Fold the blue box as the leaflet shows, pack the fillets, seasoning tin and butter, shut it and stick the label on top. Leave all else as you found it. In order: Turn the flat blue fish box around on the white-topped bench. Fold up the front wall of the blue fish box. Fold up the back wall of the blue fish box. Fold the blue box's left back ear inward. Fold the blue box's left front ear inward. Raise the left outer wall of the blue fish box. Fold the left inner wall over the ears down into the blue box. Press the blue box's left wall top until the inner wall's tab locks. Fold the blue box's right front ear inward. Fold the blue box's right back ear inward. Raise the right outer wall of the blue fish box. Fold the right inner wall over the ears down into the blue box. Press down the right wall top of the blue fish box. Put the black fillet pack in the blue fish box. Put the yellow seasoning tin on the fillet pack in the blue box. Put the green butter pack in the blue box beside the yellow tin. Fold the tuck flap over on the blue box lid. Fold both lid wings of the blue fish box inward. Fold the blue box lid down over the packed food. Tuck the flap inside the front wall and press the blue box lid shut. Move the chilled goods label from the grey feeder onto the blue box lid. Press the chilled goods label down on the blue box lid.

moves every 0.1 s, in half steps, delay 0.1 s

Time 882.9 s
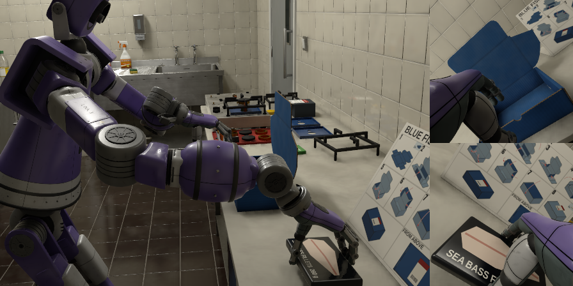C516 R550622461501600500599499512096t516487622i521602625m504599625r487599622e452563456 L496601580530595510405531491060t515490624i521416625m504416625r487415622e446591643

R460460584 L498492533499508503500
R451474604 L498490540499510503500
R452476601500502500500 L498490540498510504500
R453476603t498513503i500496501m500494500r501496501 L498490540498510504500
R452476601 L498490540498510504500
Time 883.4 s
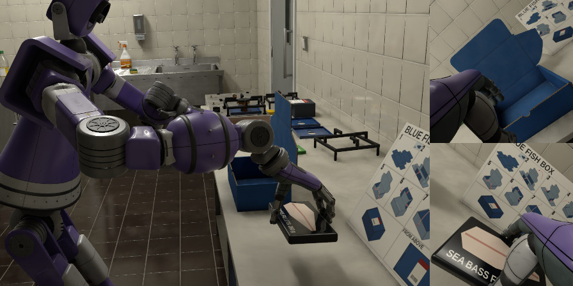C516 R541610481501600500599499512096t515487622i521602625m504599625r487599621e446558450 L496599588529596507404529497060t515490624i521416625m504416625r487415622e442588652

R451474604501500502500 L499490539498510504500
R453476603e518502512 L501490538498510504500
R457476605501502502500m501495500r500498500e528504520 L502490539501510504500
R461480607 L503490541499508503500
R468484608 L502490539498508504500
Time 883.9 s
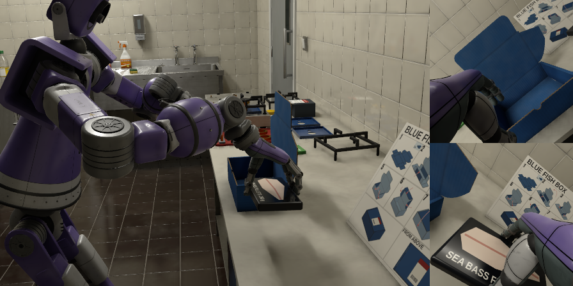C516 R529604507501600500599499510096t514486622i521601626m504598625r488598622e449559452 L496596598525597503403525506060t515490624i521416625m504416625r487415622e434581665

R476488612 L499490539498510504500e465458545
R487492614t501514504r500497501 L498490540498510504500
R495498616 L495490539499510503500
R502506616e560520590 L492490539499510503500
R509506614500502500500e555514593 L491488537498508504500
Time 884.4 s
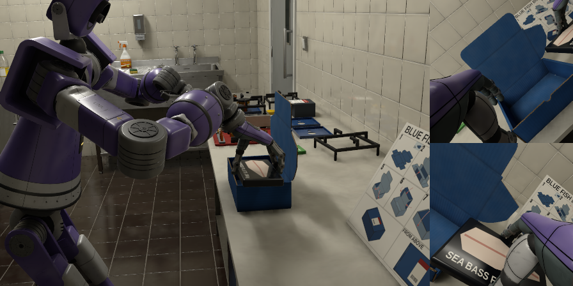C516 R524602537501600500600499510096t515486622i521601626m504598625r487598622e463565468 L496594608523597500404522514060t515490624i521416625m504416625r487415622e425571676

R510506613t499514503i499498501m500495500r500499500e548512598 L494488538498508504500
R510506613e541510602 L498490540498510504500
R511506615e534506605 L499490539498510504500
R510508613i500496501r501497500e526502605 L499490539498510504500
R510506616502502499500e520498609 L498490540498510504500
